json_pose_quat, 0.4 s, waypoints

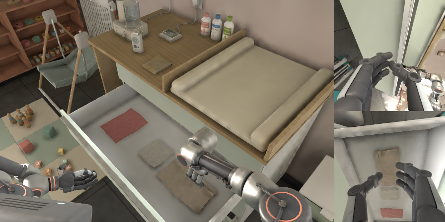R 596 10 747, 5 -1 -100, -99 16 -5, 30, tips 0 -25 145, 23 23 147, 0 23 147, -23 23 146. L 349 419 658, 85 -40 -35, 33 -12 94, 0, tips 0 6 145, 23 -2 146, 0 -8 147, -23 -5 146. Base. Camera 123 -231 1639, 54 46 -71, 62 -78 -4
{"right": {"position": [0.596, 0.010, 0.747], "rotation": [0.016, -0.649, 0.760, -0.022], "gripper": 0.030, "thumb": [0.000, -0.025, 0.145], "index": [0.023, 0.023, 0.147], "middle": [0.000, 0.023, 0.147], "ring": [-0.023, 0.023, 0.146]}, "left": {"position": [0.349, 0.419, 0.658], "rotation": [0.488, 0.687, 0.449, 0.297], "gripper": 0.000, "thumb": [0.000, 0.006, 0.145], "index": [0.023, -0.002, 0.146], "middle": [0.000, -0.008, 0.147], "ring": [-0.023, -0.005, 0.146]}, "base": [0.000, 0.000, 0.000]}

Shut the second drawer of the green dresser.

{"right": {"position": [0.596, 0.010, 0.746], "rotation": [0.019, -0.651, 0.758, -0.028], "gripper": 0.031}, "left": {"position": [0.399, 0.421, 0.618], "rotation": [0.490, 0.685, 0.447, 0.302], "thumb": [0.000, 0.003, 0.143], "index": [0.023, -0.003, 0.146], "middle": [0.000, -0.003, 0.146]}, "base": [0.001, 0.000, 0.000]}
